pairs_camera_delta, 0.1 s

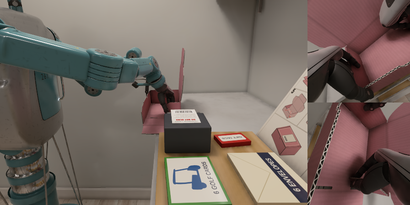R 69 47 835, 19 98 -6, 62 -8 78, 0, tips 14 34 124, 18 45 121, 6 45 63. L 10 -43 996, 0 95 32, -100 2 -3, 43, tips 15 -6 124, 16 -84 126, 7 -43 72. Base. Camera 1118, -4 -96 -28

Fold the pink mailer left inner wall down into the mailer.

R: position x=+2 y=+15 z=+3 rotation rx=-0.4 ry=-0.2 rz=+0.7 thumb thumb_x=+5 thumb_y=+28 thumb_z=-12 index index_x=+3 index_y=-14 index_z=-8 middle middle_x=+0 middle_y=+0 middle_z=+0 | L: position x=+0 y=+4 z=-1 rotation rx=+7.8 ry=-0.6 rz=+2.9 grip=-1 thumb thumb_x=+0 thumb_y=-2 thumb_z=+0 index index_x=-2 index_y=-2 index_z=+0 middle middle_x=+0 middle_y=+0 middle_z=+0
